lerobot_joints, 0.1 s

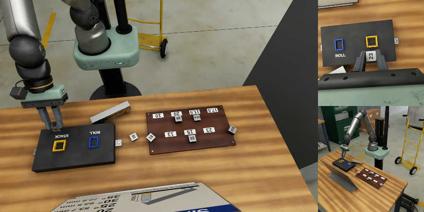R joints 42 14 36 122 -16 17 -174, 544 -64 917, 49 -1 -87, -1 -100 0, 23. Torso joints 420. Camera 855 223 1446, -54 7 -84, 12 99 1
{"j1.pos": 41.5, "j2.pos": 14.2, "j3.pos": 36.3, "j4.pos": 122.3, "j5.pos": -15.7, "j6.pos": 17.4, "j7.pos": -173.8, "grip.pos": 21, "t1.pos": 420.2}

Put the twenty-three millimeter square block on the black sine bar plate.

{"j1.pos": 44.5, "j2.pos": 15.1, "j3.pos": 38.7, "j4.pos": 122.5, "j5.pos": -17.6, "j6.pos": 17.0, "j7.pos": -173.5, "grip.pos": 0, "t1.pos": 420.2}
